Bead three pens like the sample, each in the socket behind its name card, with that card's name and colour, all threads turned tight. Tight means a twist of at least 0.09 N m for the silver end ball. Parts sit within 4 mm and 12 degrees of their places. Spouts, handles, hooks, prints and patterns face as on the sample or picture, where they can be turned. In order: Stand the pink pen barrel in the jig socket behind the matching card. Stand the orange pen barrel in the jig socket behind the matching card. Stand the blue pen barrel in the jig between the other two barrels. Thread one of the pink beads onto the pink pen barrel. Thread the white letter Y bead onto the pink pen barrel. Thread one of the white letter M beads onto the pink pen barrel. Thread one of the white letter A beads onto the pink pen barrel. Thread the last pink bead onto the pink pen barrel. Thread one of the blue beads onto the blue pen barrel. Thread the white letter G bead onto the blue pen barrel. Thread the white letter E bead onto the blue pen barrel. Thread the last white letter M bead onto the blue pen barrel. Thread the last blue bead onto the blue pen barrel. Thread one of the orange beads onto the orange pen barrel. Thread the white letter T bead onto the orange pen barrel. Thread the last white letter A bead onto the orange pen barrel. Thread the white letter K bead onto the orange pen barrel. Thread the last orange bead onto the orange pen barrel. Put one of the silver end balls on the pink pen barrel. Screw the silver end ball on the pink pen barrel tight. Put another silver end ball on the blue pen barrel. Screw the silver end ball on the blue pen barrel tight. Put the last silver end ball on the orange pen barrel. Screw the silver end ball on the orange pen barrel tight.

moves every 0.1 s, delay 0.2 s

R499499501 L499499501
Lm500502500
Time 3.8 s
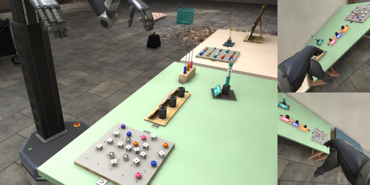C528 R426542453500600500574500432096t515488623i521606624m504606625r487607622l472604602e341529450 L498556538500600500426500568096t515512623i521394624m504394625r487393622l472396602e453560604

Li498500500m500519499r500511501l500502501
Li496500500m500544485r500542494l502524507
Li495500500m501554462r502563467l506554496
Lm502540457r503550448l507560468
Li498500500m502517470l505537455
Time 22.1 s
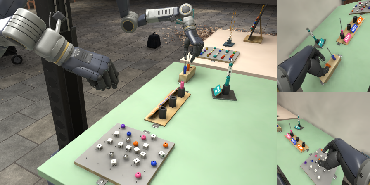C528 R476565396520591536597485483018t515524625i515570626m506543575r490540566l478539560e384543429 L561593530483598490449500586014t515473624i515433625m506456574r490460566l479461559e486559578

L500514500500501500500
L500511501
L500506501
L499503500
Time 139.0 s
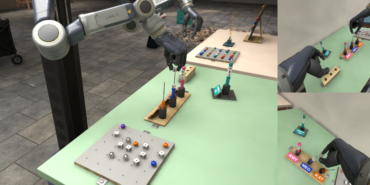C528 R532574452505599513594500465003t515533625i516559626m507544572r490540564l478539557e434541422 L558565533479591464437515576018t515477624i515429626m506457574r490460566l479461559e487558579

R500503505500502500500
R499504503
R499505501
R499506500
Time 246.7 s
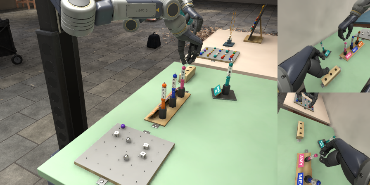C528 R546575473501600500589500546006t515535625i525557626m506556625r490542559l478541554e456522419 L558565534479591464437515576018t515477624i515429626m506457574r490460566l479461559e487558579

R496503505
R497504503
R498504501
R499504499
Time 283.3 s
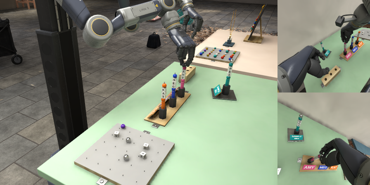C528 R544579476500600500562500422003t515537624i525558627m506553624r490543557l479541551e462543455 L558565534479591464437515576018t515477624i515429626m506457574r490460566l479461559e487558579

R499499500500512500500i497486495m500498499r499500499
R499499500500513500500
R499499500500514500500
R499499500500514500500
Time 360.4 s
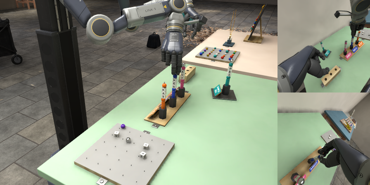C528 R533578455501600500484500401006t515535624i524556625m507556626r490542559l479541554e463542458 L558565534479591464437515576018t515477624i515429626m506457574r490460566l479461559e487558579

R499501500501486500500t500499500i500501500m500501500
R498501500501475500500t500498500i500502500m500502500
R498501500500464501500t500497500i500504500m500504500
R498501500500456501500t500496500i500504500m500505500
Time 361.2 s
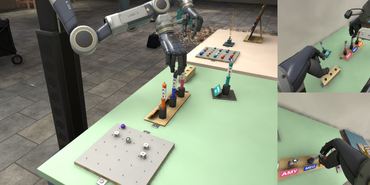C528 R533579455499600500552501414017t515529625i524562625m507562626r490542560l479540554e449550450 L558565534479591464437515576018t515477624i515429626m506457574r490460566l479461559e487558579

R498500500500453499500i499500500r500500502e476503485
R499499499500453500500r500500502l500500502
R499499499500452500500
R499500499501452500500
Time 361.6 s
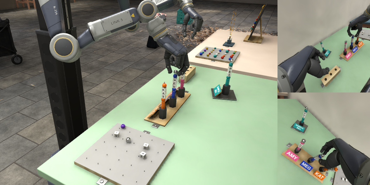C528 R532579456500600500595500469021t515529625i524564625m507565626r490540565l478540557e436554443 L558565534479591464437515576018t515477624i515429626m506457574r490460566l479461559e487558579

R499500499501453500500l500499501
R499499499501453500500
R499499499500452500500
R499499499500452500500l501500501
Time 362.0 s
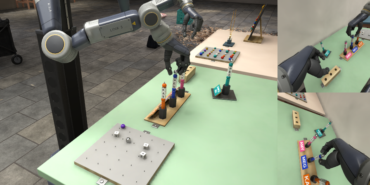C528 R532579455500600500588500547021t515529625i523564625m507565626r490540566l478540558e438547431 L558565533479591464437515576018t515477624i515429626m506457574r490460566l479461559e487558580

R499499500501452500500
R499499501501453500500l501500501
R499498501500460500500
R499498500500470499500
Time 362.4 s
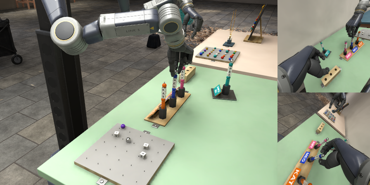C528 R532579455499600500544500590021t515529625i523564625m507565626r490540566l479540559e448538427 L558565533479591464437515576018t515477624i515429626m506457574r490460566l479461559e487558579

R499499500500483499500
R498499500500494500500
hold
hold
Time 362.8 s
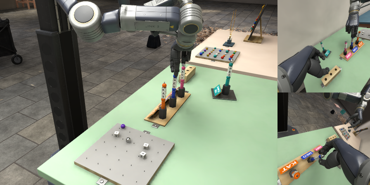C528 R533579455500600500500500600021t515529625i523564625m507565626r490540566l479539560e460529429 L559565534479591464437515576018t515477624i515429626m506457574r490460566l479461559e487558579

R499500500
hold
R499500500t500506500i500495500m500494500
R499500500500502500500
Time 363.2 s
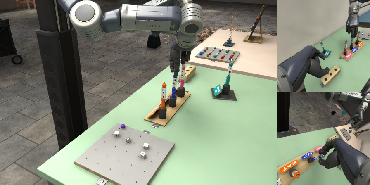C528 R533579455500600500499500600021t515529625i523564625m507565626r490540566l479539560e461529429 L558565533479591464437515576018t515477624i515429626m506457574r490460566l479461559e487558579

R498500500500503500500t500506500i500495500m500494500
R498499499500503500500t500505500i500495500m500494500
R498499500500509500500t500500499i500495500m500499499
R498500500500520500500t500500499i500494500e481512493
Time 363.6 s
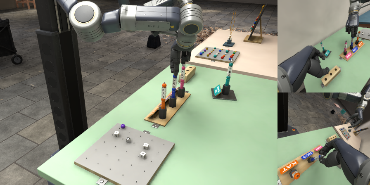C528 R533579455500600500502500600010t515534625i523559626m507559626r490540566l479539560e460529429 L558565534479591464437515576018t515477624i515429626m506457574r490460566l479461559e487558579

R498500500500533500500i500494500
R498500500500545500500t500507499i500499499m499496499r500500499l500500499
R498500500500551499500t501511498i499499498m499494499r500500497l500500497
R498500500500553499500i499498498
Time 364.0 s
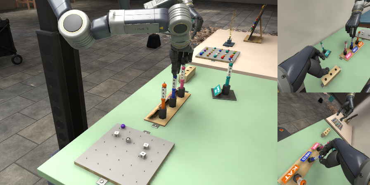C528 R532579455499600500547501588008t514533624i524554626m507558625r490540566l479539560e448538427 L558565534479591464437515576018t515477624i515429626m506457574r490460566l479461559e487558579

R499499501500553500500i499496498r500500497l501500497
R499499502500553500500i499495498m500494497r500500497
R499500501500553500500r500500497l501500498
R500500501500553500500t501509497r500500497l500500498
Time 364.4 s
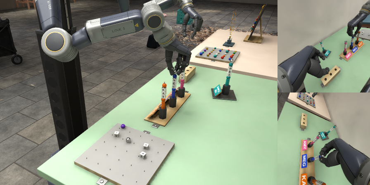C528 R532579455500600500593500538006t514535625i524555625m506558626r490540563l479540556e437548432 L558564533479591464437515576018t515477624i515429626m506457574r490460566l479461559e487558579

R500500500500554500500r500500497l500500498e513504519
R499500500499554501500
R499500500499553501500i499496499r500501497l500501498
R500499500499553501500
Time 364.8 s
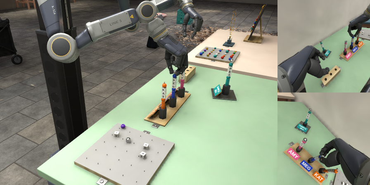C528 R532579456500600501592500460006t514535625i524555625m506557625r490540559l479540554e436554442 L558564534479591464437515576018t515477624i515429626m506457574r490460566l479461559e487558580

R500499500499554500500
R500499500499554500500e544480520
R499499500500549500500r499501499l500501499
R499499500500540500500
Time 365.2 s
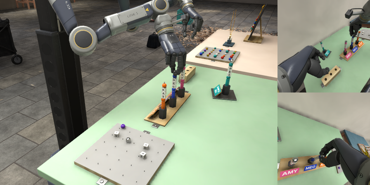C528 R533579456500600500536500407006t514535624i524555625m506557625r490541557l479541552e450550450 L558565534479591464437515576018t515477624i515429626m506457574r490460566l479461559e487558579

R498499501500526501500
R498499500500512500500r500502499
hold
hold
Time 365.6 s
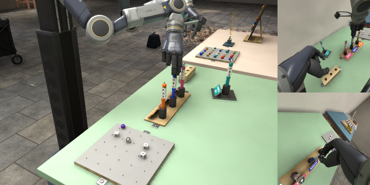C528 R533579456500600500485500401006t514535624i524555625m506557625r490542556l478542551e464542458 L559565534479591464437515576018t515477624i515429626m506457574r490460566l479461559e487558579

hold
R499499500500498500500t500505499i499498500m500497499
R499499500500496500500t499500500i500499500m500499500
R498499500500487500500t500498500i500501500m500501500
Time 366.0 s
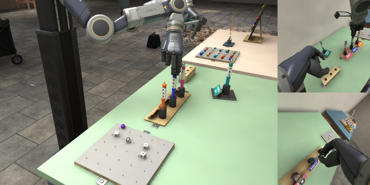C528 R533579456500600500485500401006t514535624i524555625m506557625r490543556l478542551e464542458 L558565534479591464437515576018t515477624i515429626m506457574r490460566l479461559e487558579

R498500499500476500500t500498500i500503500m500503500
R498500499501464500500t500497500i500505500m500504500
R498499499501456500500t500495500i500509500m500507500r500499502l500499501e468515477
R498499500500453500500t501497500i500507500r500496504l501497503
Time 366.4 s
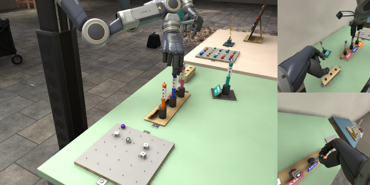C528 R533579456500600500520500402012t514532625i524558626m506560626r490543556l478542551e456547454 L558565534479591464437515576018t515477624i515429626m506457574r490460566l479461559e487558579

R498500500500453500500m500503500r500499505l501498505
R498500500500453500500r500499503l500499503
R498499500500453499500r500501504l500500502e470507485
R498499500500452499500l500501503
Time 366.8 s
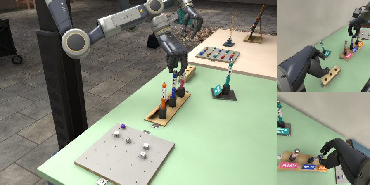C528 R532579456499600500573501431021t515529625i524565626m506565626r490541560l479539555e445551447 L558565533479591464437515576018t515477624i515429626m506457574r490460566l479461559e487558579

R498500499500452500500r500501503
R499500498500453500500r500500502l500500502
R499499498501453500500
R499500499501452500500r500499501l501500501
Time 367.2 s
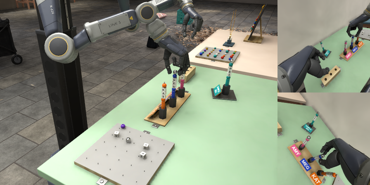C528 R532579456499600500600501496021t515529625i524565626m506565626r490542564l478540558e435553440 L558565534479591464437515576018t515477624i515429626m506457574r490460566l479461559e487558579

R499500499500452500500r500499501l501500501
R499499499500452500500
R499499499501452500500
R499499500501452500500r500500501
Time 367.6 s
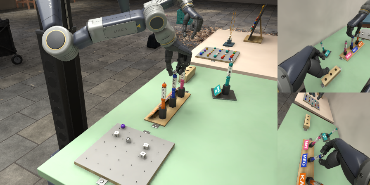C528 R532579455500600499578501562021t515529625i524565626m506565626r490541565l479539559e438546431 L558565533479591464437515576018t515477624i515429626m506457574r490460566l479461559e487558579

R500498501501454500500
R500498501500460500500
R499499500500469499500
R498499500500483499500
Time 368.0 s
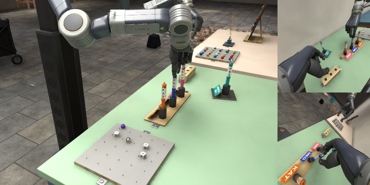C528 R533579455499600500521500598021t515529625i524565626m506565626r490540566l479539559e453534427 L558565533479591464437515576018t515477624i515429626m506457574r490460566l479461559e487558579

R498499500500494500500
hold
hold
R499500499500502500500t500506500i500494500m500495500
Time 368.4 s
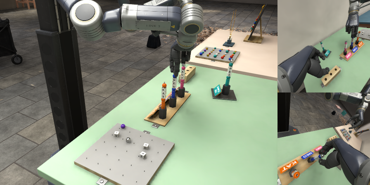C528 R533579455500600500499500600021t515529625i524565626m506565626r490540566l479539559e461528429 L558564534479591464437515576018t515477624i515429626m506457574r490460566l479461559e487558579

R499500500500503500500m500494500
R498500500500503500500t500506499i500493499m500494499
R498499500500505500500t500506499i500493499m500494499e496500496
R498499500500515500500t500501500i500495500m500494500
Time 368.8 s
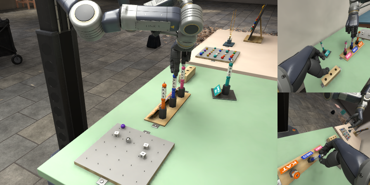C528 R533579455500600500501500600011t515534625i524560626m506560626r490540566l479539559e461529429 L558565534479591464437515576018t515477624i515429626m506457574r490460566l479461559e487558579

R498499500500527500500i499499500m500499500
R498500500500539499500t501506498i499498499m500499499r500500499l500500499
R498500500499548499500t502511496i499497498m500498498r500500497l500500497
R498500500500552500500
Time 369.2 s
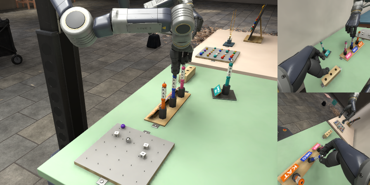C528 R532579455499600500530500595009t514533625i524557626m507557626r490540566l479539559e454533427 L558565534479591464437515576018t515477624i515429626m506457574r490460566l479461559e487558579

R499499501500553500500i499495498m499495498r500500497l501500497
R499499501500553500500t501508498i499494498r500500497l501501498e477522517
R499499501500554500500r500500497l501501498
R499499501500554500500
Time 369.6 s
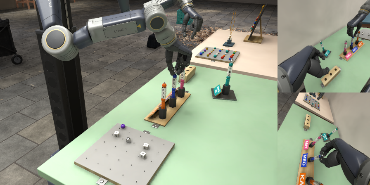C528 R532579455499600500588501547006t515536624i524557625m506557625r490540563l479540556e438546430 L558564533479591464437515576018t515477624i515429626m506457574r490460566l479461559e487558579

R499499500500553500500t501509498r500500497l500500498
R499499500499553500500
R500500500499554500500r500501497l500500498
R500500500499554501500e537490514
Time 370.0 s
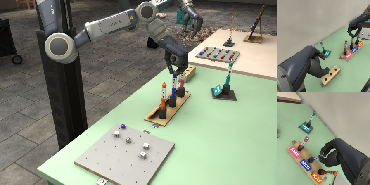C528 R532579456500600501595500470006t515535624i524557625m506557625r490540559l479540554e435553440 L558565534479591464437515576018t515477624i515429626m506457574r490460566l479461559e487558579

R500499500500553501500
R500499500500554501500r499501499l500501499
R499499500499552501500
R499499500499545501500
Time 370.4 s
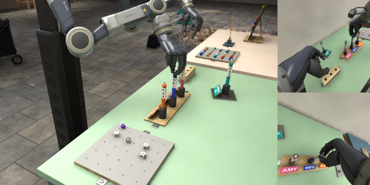C528 R533579456500600501545501411006t515535625i524557625m506557625r491541557l479540552e448550448 L558565534479591464437515576018t515477624i515429626m506457574r490460566l479461559e487558579

R498499501500535501500t501509497r500501499
R498499501500519500500
R498499500500506500500
hold
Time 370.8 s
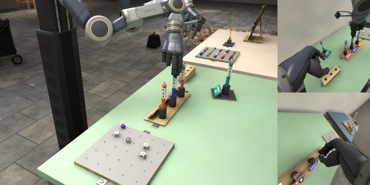C528 R533579456500600500487500401006t515536624i524557625m506557625r490542556l478541551e463543457 L559565534479591464437515576018t515477624i515429626m506457574r490460566l479461559e487558579

hold
R499499500500499500500t501507498i499497499m500497499
R499499500500496500500t500502500i500499500m500499500e499499495
R499499499500486500500t500499500i500501500m500501500
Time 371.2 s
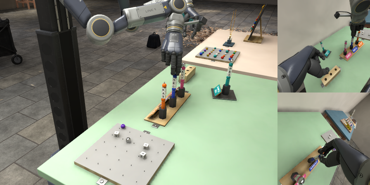C528 R533579456500600500485500401006t515536624i524557625m506557625r490542556l478541551e464542458 L558565534479591464437515576018t515477624i515429626m506457574r490460566l479461559e487558579

R498500499500475500500t500498500i500502500m500502500
R498500499500465500500t500497500i500503500m500503500
R498499500500457500500t500496500i500504500m500504500
R498499500500453500500t500496500i500505500m500505500r500500503l500499502e464516478
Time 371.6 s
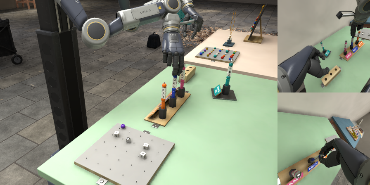C528 R533579456500600500512500401010t515533625i524559625m506558626r490542556l478541551e460544454 L559565534479591464437515576018t515477624i515429626m506457574r490460566l479461559e487558579

R498500500500452500500m500504500r500499504l500498505
R498500500501453500500r500500505l500499504
R498499500501453499500i499501500r500499504
R498499499500452499500r500500503l500500502e475502484
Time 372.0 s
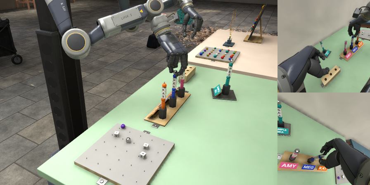C528 R533579456499600500579501438019t515529625i524564625m506564626r490542560l478540555e442552445 L558565534479591464437515576018t515477624i515429626m506457574r490460566l479461559e487558579

R498500499500452500500
R499500498500453500500r500500502
R499500499500453500500r500500502l501500502
R499499499500452500500
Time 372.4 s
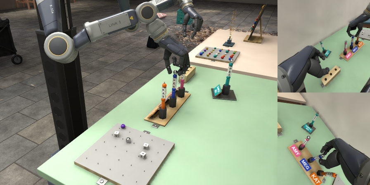C528 R532579456499600500600501496020t515529625i523564625m506564626r490542563l478540557e435552439 L558564534479591464437515576018t515477624i515429626m506457574r490460566l479461559e487558579

R499499499501452500500r500499501
R499500499501452500500r500499501l500499501
R499499499500452500500
R499499500500452500500
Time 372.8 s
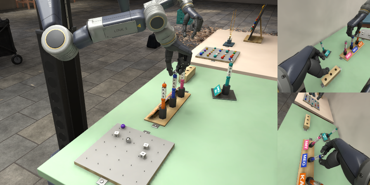C528 R532579455500600500573501569020t515529625i523564625m506564626r490541565l479539559e441543428 L558565533479591464437515576018t515477624i515429626m506457574r490460566l479461559e487558579

R499498500501454500500
R499498501501460500500
R500498501501469499500
R499499500500483499500
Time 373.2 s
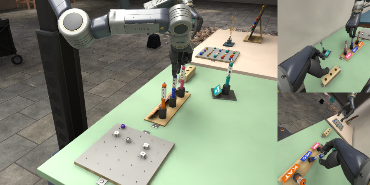C528 R532579455499600500521500598020t515529625i523564625m506564626r490540566l478539559e453534426 L558565533479591464437515576018t515477624i515429626m506457574r490460566l479461559e487558579

hold
hold
R498500500500500500500
hold
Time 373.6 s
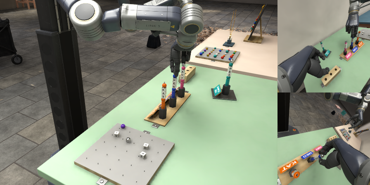C528 R533579455500600500499500600020t515529625i523564625m506564626r490540566l478539559e461528429 L558565534479591464437515576018t515477624i515429626m506457574r490460566l479461559e487558579

Rt500505500i500496500m501495500
R499499500500501500500t500506500i500495500
R498499500500502500500t500506500i500495500m500494500e499498497
R498500500500503500500t500505500i500494500m500494500
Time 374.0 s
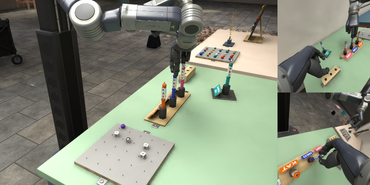C528 R533579455500600500499500600015t515531625i523562626m506562626r490540566l478539559e461528429 L558565534479591464437515576018t515477624i515429626m506457574r490460566l479461559e487558579

R499499500500505500500i500494500m500494500
R498500500500515500500t500502499i500497499m500498499
R498500500500527500500t501508498m499497498
R498500499499539500500t502513496i499498498m499496497r500500497l501501497
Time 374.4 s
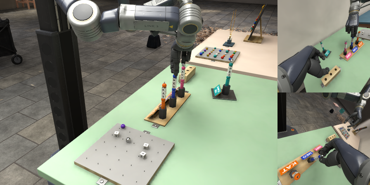C528 R533579455500600500511500599008t514534625i524556626m507557626r490540566l478539559e457530427 L558565534479591464437515576018t515477624i515429626m506457574r490460566l479461559e487558579

R498500499499548500500i499497499
R498500500500553500500t501510497i499495499m500495498r500500497e460528505
R498499501501554499500m500494498r500500497l501500498
R499499502500553499500i499494498l500500498
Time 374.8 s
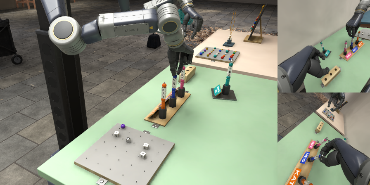C528 R532579455499600499563501577006t515537624i524558626m506557626r490541563l479540557e445539426 L558564533479591464437515576018t515477624i515429626m506457574r490460566l479461559e487558579

R499500502500553500500i499495498r500500497l500500498
R500500501500553500500r500500497l500500498
R500500500500553500500
R499500500499553501500r500501497l500501498
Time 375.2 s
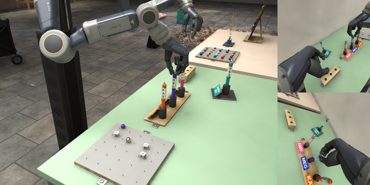C528 R532579456500600501600500509006t515536625i524557625m506557626r490540560l479540554e434550434 L558565533479591464437515576018t515477624i515429626m506457574r490460566l479461559e487558579

R499500500499554501500e530496515
R500500500499554501500
R500499499499554501500r499501499l500501499
R499499500499554501500
